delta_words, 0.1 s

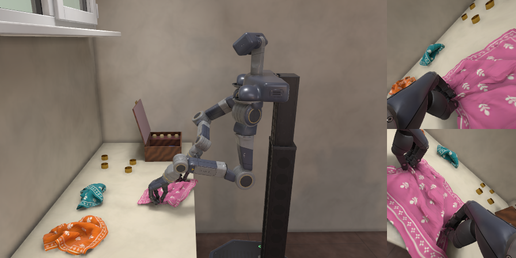R -67 729 1442, -1 100 0, -100 -1 3, 0, tips 16 34 123, 21 46 124, 5 44 124, -12 47 122, -27 49 109. L -165 729 1240, -1 100 0, 97 1 -26, 0, tips 16 -32 123, 21 -46 124, 4 -42 122, -12 -47 122, -28 -49 109. Base. Camera 1542, 0 29 96, 100 0 0

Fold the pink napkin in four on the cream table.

R left 2 up 9 away 3 tipaway 0t504534483i497480489m500491495r500500500l500501500 L right 1 up 9 near 1 ccw 1t504465483i497520489m501506496r500499500l500499500 B500500500
